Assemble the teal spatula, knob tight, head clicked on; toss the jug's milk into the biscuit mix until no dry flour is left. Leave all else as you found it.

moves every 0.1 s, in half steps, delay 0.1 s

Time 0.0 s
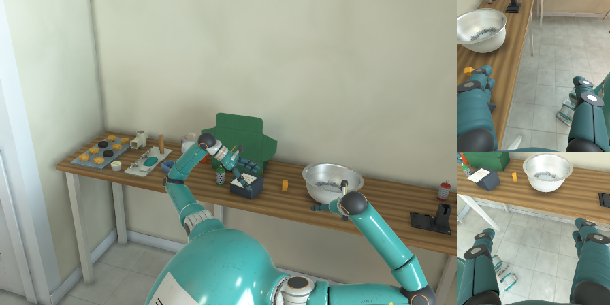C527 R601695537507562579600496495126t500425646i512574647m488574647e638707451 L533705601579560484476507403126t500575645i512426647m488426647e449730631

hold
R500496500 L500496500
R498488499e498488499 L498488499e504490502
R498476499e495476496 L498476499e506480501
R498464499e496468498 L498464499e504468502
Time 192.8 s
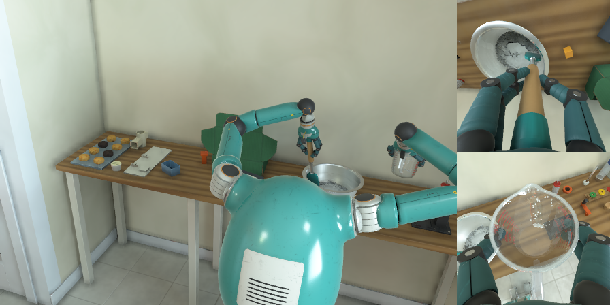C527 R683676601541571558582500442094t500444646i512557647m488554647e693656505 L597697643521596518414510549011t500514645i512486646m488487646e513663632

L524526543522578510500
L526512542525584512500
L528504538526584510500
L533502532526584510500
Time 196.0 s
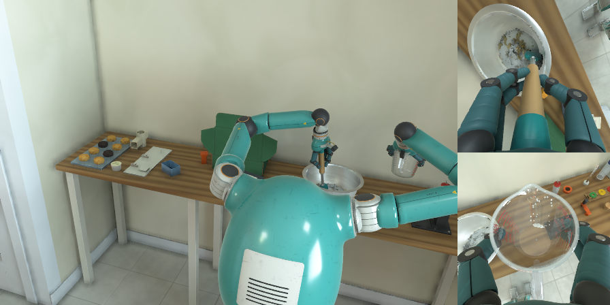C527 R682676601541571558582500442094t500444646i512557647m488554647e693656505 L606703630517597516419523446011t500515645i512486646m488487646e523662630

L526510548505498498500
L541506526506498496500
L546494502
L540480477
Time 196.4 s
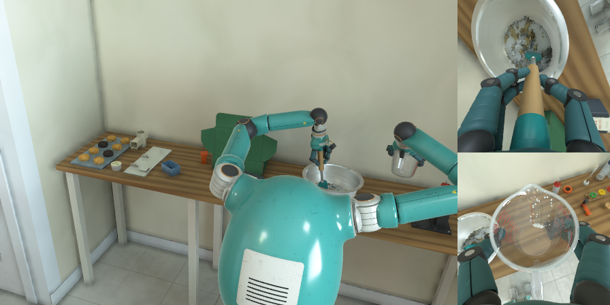C527 R682676601541571558582500442094t500444646i512557647m488554647e693656505 L610705640520596518420526446011t500515645i512486646m488487646e525664630

L528458469503500499500
L515436478504500497500
L503440488
L500470496
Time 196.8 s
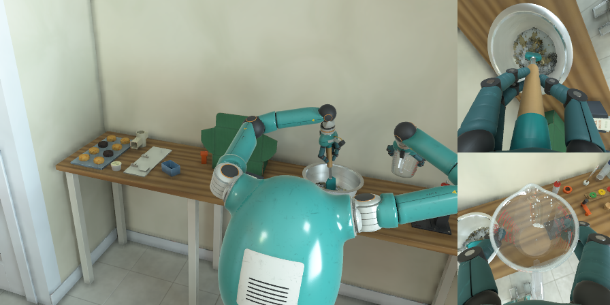C527 R683676601541571558582500442094t500444646i512557647m488554647e693656505 L617697636520596520420528447011t500515645i512486646m488487646e532659626

hold
hold
hold
L498498499
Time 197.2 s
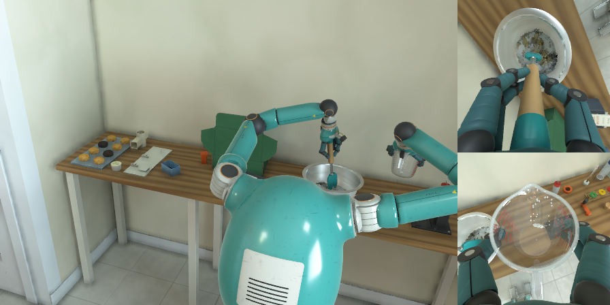C527 R682676601541571558582500442094t500444646i512557647m488554647e693656505 L617693636521596520420529447011t500515645i512486646m488487646e533657626

hold
hold
hold
L535492506504500497500
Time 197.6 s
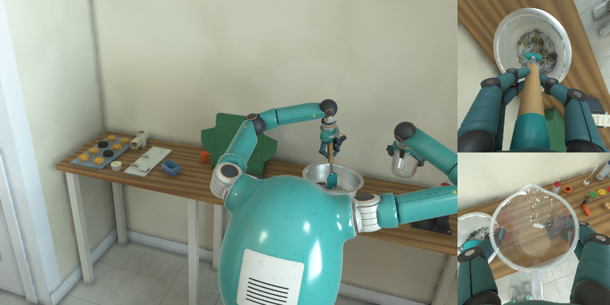C527 R682676601541571558582500442094t500444646i512557647m488554647e693656505 L617693636521596520420529447011t500515645i512486646m488487646e533657626

L572486513505502494500
L587496509505502494500
L580510505504500495500
L547522508
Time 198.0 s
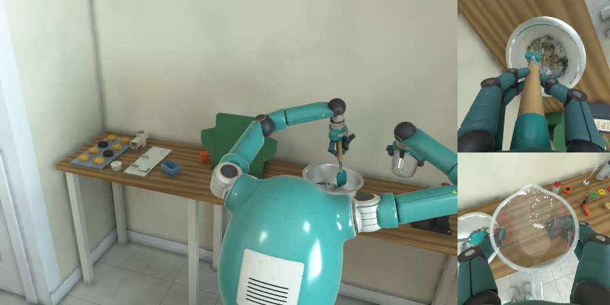C527 R683676601541571558582500442094t500444646i512557647m488554647e693656505 L629692637524594522421532448011t500515645i512486646m488487646e543656621

L513528511502498496500
L496532513498492495500
L491532518495480493500
L481532531486452487500
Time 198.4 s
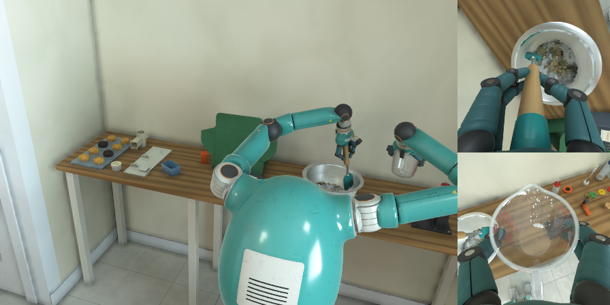C527 R682676601541571558582500442094t500444646i512557647m488554647e693656505 L635698640525594524423534446011t500515645i512486646m488487646e548659619

L467528546478424481500
L457518552475412479500
L457506548472412480500
L454498540472414480500
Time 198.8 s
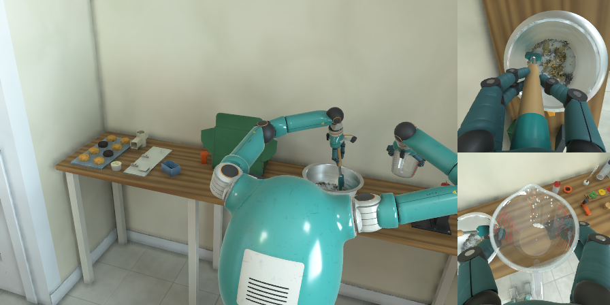C527 R682676601541571558582500442094t500444646i512557647m488554647e693656505 L628704650525594523471530409011t500515645i512486646m488487646e540664625

L448496533473416482500
L445496522472416484500
L443496512474418485500
L445496502473418487500
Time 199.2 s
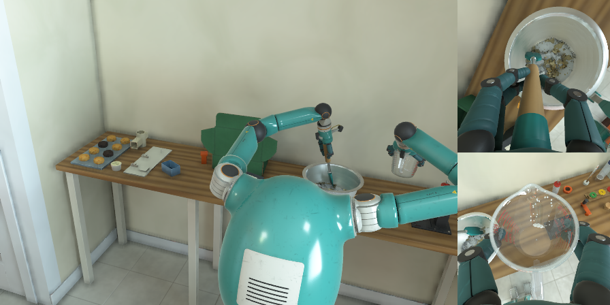C527 R682676601541571558582500442094t500444646i512557647m488554647e693656505 L618703656524595520527513405011t500515645i512486646m488487646e533665628

L450496493473418487500
L455498483474418490500
L460496476474418490500
L467494471474414490500
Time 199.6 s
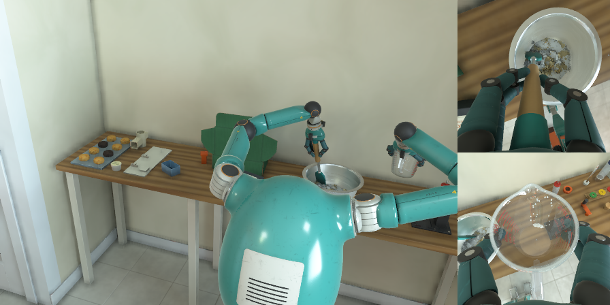C527 R682676601541571558582500442094t500444646i512557647m488554647e693656505 L607703655523596517578492438011t500515645i512486646m488487646e523666631

L473496465473412491500
L480498459473412491500
L486498455476412490500
L494498453476410490500
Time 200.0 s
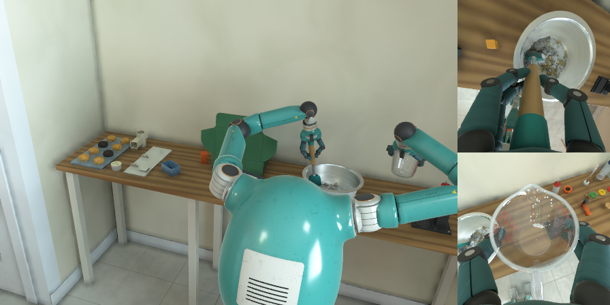C527 R682676601541571558582500442094t500444646i512557647m488554647e693656505 L602702647521597514598478500011t500515645i512486646m488487646e517666632

L502496450476410490500
L511498450476408490500
L517498451477408489500
L524498451479410488500
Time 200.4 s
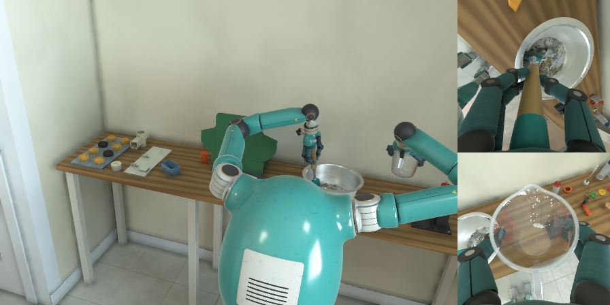C527 R682676601541571558582500442094t500444646i512557647m488554647e693656505 L602702637520597513573476565011t500515645i512487646m488487646e518665632

L529498454479410488500
L535500459480410486500
L540500464480410486500
L543500470481412484500
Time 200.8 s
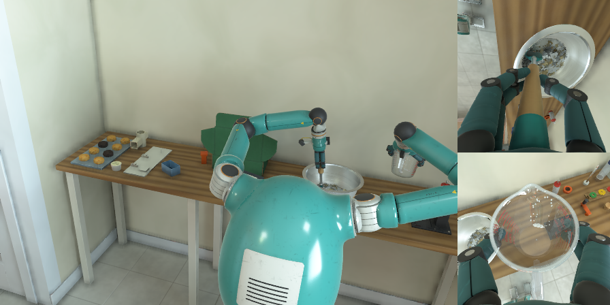C527 R682676601541571558582500442094t500444646i512557647m488554647e693656505 L609702627520597515504484599011t500515645i512487646m488487646e526663629

L547500476482412482500
L547502485482412482500
L548502492483414481500
L547504503484416479500i500528484m500524488
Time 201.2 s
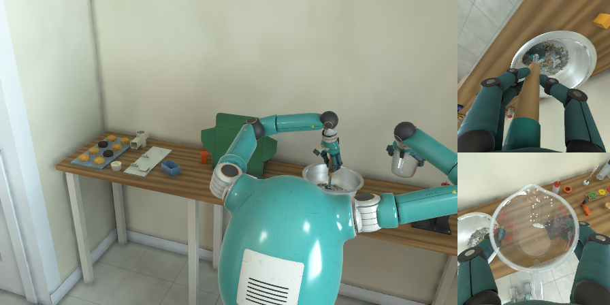C527 R682676601541571558582500442094t500444646i512557647m488554647e693656505 L618702623521596517448496585011t500515645i512487646m488487646e534662627

L544504515485422480500
L529508536490452484500
L512512557499484488500
L491516569
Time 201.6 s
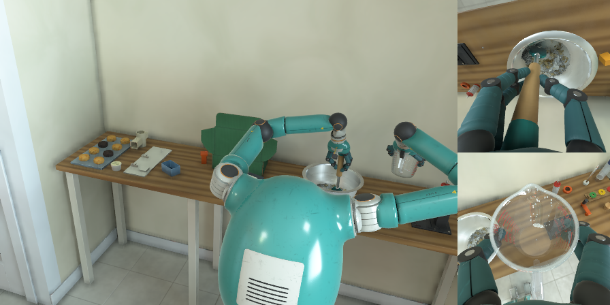C527 R682675601541571558582500442094t500444646i512557647m488554647e693656505 L626703626522595520413510547011t500515645i512487646m488488646e541662624

L471512568
L455508551
L448500528502500501500
L453488500501500503500
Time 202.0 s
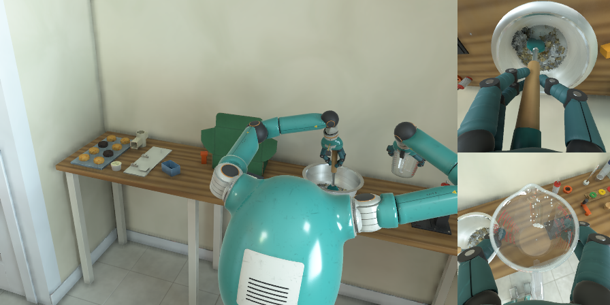C527 R683676601541571558582500442094t500444646i512557647m488554647e693656505 L622705638525595520413513547011t500515645i512486645m488487647e534665628

L468470478498500504500
L483444476
L493432488
L496452494
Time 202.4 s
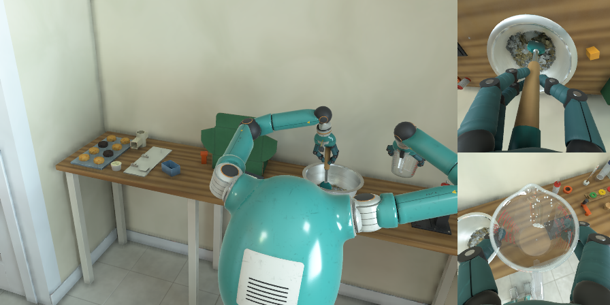C527 R682676601541571558582500442094t500444646i512557647m488554647e693656505 L614697636523595519412512546011t500515645i512486645m488487647e529660628

hold
hold
hold
L500498500
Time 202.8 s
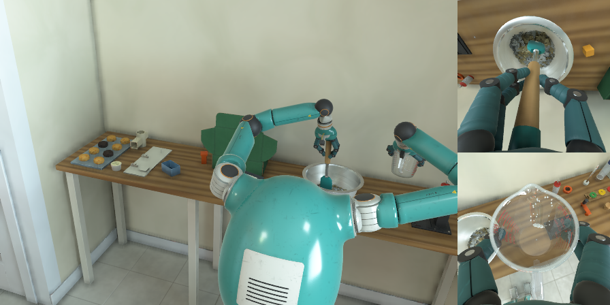C527 R682676601541571558582500442094t500444646i512557647m488554647e693656505 L614693636523595519412512546011t500515645i512486645m488487647e529659628

L508494502503500499500i500528486m500525487
L530486508505500498500
L545482513506498496500
L551484514507500495500
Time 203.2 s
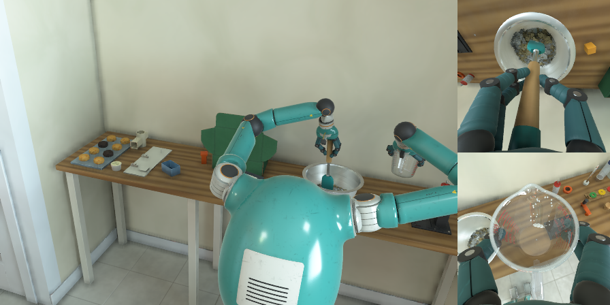C527 R682676601541571558582500442094t500444646i512557647m488554647e693656505 L617691637524595521412512546011t500515645i512486645m488487647e532658626

L553490515507500495500
L554500513505500494500
L556506505505500494500
L567510486504500495500
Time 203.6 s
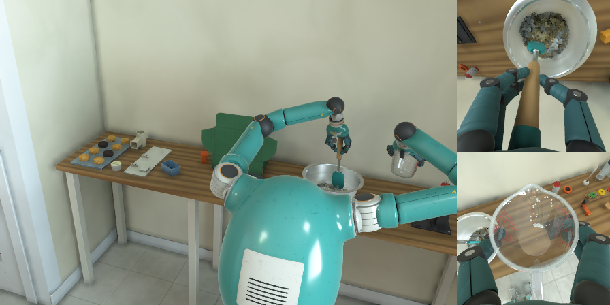C527 R682676601541571558582500442094t500444646i512557647m488554647e693656505 L629690640527593525412513547011t500515645i512486645m488487647e541657622

L564514473
L535522475
L503528484502502501500
L486532491502508501500
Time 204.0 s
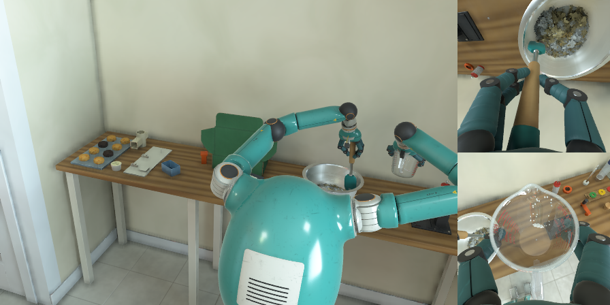C527 R683676601541571558582500442094t500444646i512557647m488554647e693656505 L641694636528592527413513547011t500515645i512486645m488487647e551659617

L480530486505524504500m500525486
L475530470512552512500
L468524456517574519500
L465514454516582521500
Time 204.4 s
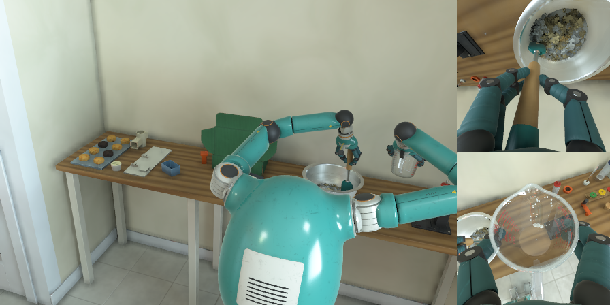C527 R682676601541571558582500442094t500444646i512557647m488554647e693656505 L637700632530592526424506564011t500514645i512486645m488487647e546661621

L462504459516584521500
L458502466516586521500
L453502473516586521500
L449502482515588520500
